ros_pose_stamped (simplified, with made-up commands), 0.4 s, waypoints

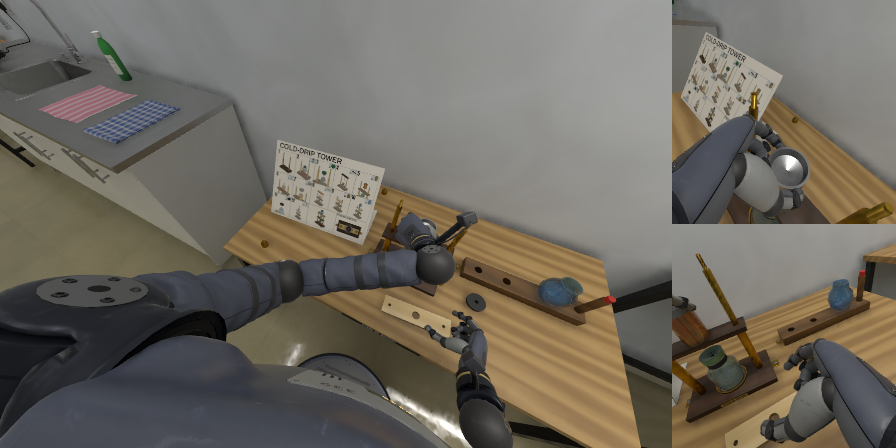R 348 -180 848, 55 54 -64, 70 -71 0, 48, tips 15 3 124, 15 90 125, 6 44 74, -10 40 66, -21 39 60. L 549 -76 948, 61 -40 -68, -55 -83 0, 34, tips 15 -13 124, 15 -79 125, 6 -45 63, -10 -42 56, -22 -42 51. Base. Camera 119 26 1452, 56 21 -80, 35 -94 0
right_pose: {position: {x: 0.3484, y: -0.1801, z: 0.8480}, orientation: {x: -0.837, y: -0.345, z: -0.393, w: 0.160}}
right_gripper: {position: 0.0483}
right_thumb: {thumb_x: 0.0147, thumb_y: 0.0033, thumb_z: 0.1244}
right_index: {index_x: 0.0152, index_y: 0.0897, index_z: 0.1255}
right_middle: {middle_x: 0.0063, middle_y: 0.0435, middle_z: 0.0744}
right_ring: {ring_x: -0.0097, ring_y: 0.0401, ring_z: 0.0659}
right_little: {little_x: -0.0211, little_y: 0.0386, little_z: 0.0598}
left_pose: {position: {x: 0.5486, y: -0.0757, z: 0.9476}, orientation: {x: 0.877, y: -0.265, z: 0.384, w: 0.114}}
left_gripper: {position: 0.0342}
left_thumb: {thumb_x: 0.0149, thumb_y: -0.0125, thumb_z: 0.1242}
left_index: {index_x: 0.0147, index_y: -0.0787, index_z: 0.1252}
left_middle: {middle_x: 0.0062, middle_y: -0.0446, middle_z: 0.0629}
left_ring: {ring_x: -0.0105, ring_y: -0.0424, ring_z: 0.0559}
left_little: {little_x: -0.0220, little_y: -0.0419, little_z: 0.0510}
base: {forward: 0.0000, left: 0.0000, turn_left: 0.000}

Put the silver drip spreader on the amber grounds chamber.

right_pose: {position: {x: 0.3546, y: -0.1735, z: 0.8358}, orientation: {x: -0.841, y: -0.404, z: -0.324, w: 0.156}}
right_gripper: {position: 0.0481}
right_thumb: {thumb_x: 0.0148, thumb_y: 0.0034, thumb_z: 0.1245}
right_middle: {middle_x: 0.0063, middle_y: 0.0436, middle_z: 0.0745}
right_ring: {ring_x: -0.0098, ring_y: 0.0406, ring_z: 0.0655}
right_little: {little_x: -0.0208, little_y: 0.0386, little_z: 0.0598}
left_pose: {position: {x: 0.5485, y: -0.0757, z: 0.9479}, orientation: {x: 0.877, y: -0.265, z: 0.385, w: 0.114}}
left_gripper: {position: 0.0364}
left_thumb: {thumb_x: 0.0149, thumb_y: -0.0105, thumb_z: 0.1241}
left_index: {index_x: 0.0147, index_y: -0.0815, index_z: 0.1252}
left_middle: {middle_x: 0.0062, middle_y: -0.0446, middle_z: 0.0628}
left_ring: {ring_x: -0.0107, ring_y: -0.0427, ring_z: 0.0556}
left_little: {little_x: -0.0214, little_y: -0.0412, little_z: 0.0512}
base: {forward: 0.0001, left: 0.0000, turn_left: 0.000}
